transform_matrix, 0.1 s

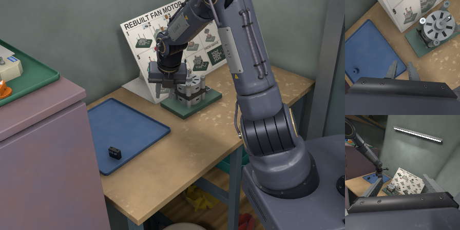R 348 -121 489, 55 83 -7, 78 -48 39, 110. L 467 358 123, 32 8 -95, -17 -98 -14, 29. Base. Camera -668 588 857, 80 -18 -58, -25 -97 -5
right matrix: -0.295 0.784 0.546 0.348 0.270 -0.480 0.835 -0.121 0.917 0.393 -0.070 0.489; gripper: 0.110
left matrix: 0.933 -0.172 0.316 0.467 -0.207 -0.975 0.081 0.358 0.294 -0.141 -0.945 0.123; gripper: 0.029
base: 0.000 0.000 0.000

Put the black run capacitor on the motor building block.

right matrix: -0.295 0.783 0.547 0.348 0.270 -0.480 0.834 -0.121 0.916 0.394 -0.070 0.489
left matrix: 0.950 -0.005 0.314 0.447 -0.043 -0.993 0.114 0.392 0.311 -0.121 -0.943 0.113
